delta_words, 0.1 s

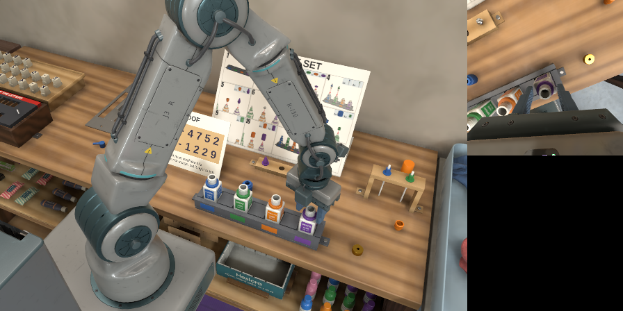R 178 738 601, 8 99 8, 73 0 -68, 46. Base. Camera 832, 0 68 73, 100 0 0

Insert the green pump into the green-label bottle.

R right 1 up 6 B500500500
